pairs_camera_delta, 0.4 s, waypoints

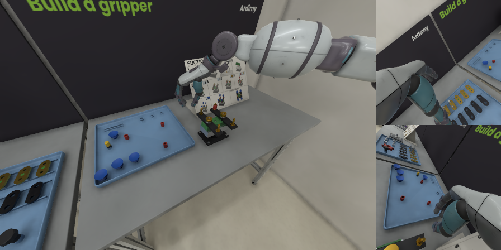R 3 -102 568, -3 74 67, -98 -16 13, 22, tips 21 37 153, 34 79 155, 10 79 155. L -619 -9 143, 0 75 67, 26 64 -72, 119, tips 21 14 152, 30 -130 154, 6 -130 154. Base. Head -15 42. Camera 445, 0 -75 -67

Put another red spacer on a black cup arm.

R: position x=-130 y=+64 z=+53 rotation rx=+0.4 ry=-2.3 rz=-1.1 grip=+1 thumb thumb_x=+0 thumb_y=+0 thumb_z=+0 index index_x=+0 index_y=+0 index_z=+0 middle middle_x=+0 middle_y=+1 middle_z=+0 | L: position x=+0 y=+0 z=+0 rotation rx=+0.0 ry=+0.1 rz=-0.1 | base forward=+0 left=+0 turn_left=+0.0 | head pan=+0.1 tilt=+0.0
